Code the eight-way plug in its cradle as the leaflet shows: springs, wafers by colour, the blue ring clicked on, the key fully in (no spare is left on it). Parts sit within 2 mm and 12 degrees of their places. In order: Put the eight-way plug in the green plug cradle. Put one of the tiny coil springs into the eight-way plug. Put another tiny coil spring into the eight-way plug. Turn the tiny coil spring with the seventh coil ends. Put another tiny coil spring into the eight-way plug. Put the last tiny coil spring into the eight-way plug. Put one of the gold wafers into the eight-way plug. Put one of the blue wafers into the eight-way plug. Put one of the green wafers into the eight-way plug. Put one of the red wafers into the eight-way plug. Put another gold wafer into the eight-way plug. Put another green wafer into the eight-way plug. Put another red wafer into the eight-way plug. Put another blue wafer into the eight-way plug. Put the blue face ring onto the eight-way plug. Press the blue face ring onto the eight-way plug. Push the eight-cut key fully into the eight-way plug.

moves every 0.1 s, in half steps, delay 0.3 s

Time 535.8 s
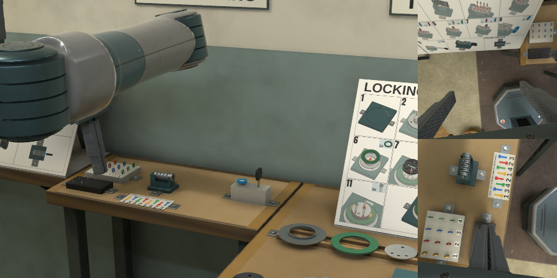C518 R441637614516598493458500409002e487554557 L368576632500600500594500465128e291520597

R630502493500502500500
R609512493
R582520495e533508477 Le506504502
R549516496
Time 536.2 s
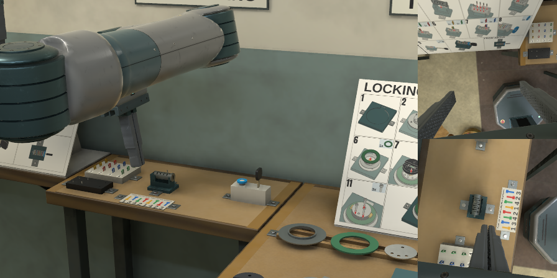C518 R463635613515599493457500410002e501552549 L368576632500600500594500465128e291520597

R522508498
hold
hold
hold
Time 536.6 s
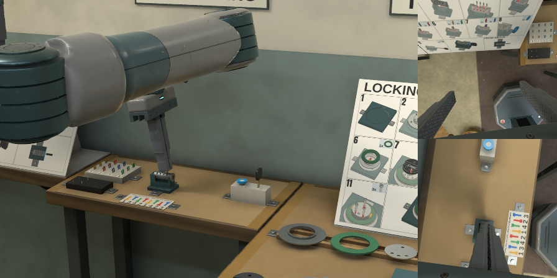C518 R473637613515599493457500410002e505553545 L368576632500600500594500465128e291521597

R502502496
R502506496
R502506496
R501506498
R498504499
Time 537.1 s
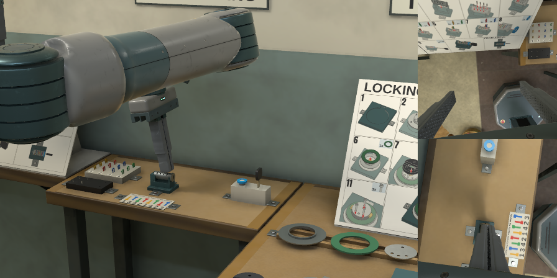C518 R474638612516598493457500410002e506553545 L368576632500600500594500465128e291521597

R496504500
R500504500
R503502499
R503502499
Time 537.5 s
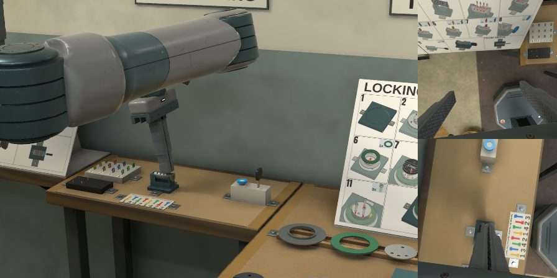C518 R473638613516598493457500410002e505553546 L368576632500600500594500465128e291521597

R502502501
hold
hold
hold
R499500497
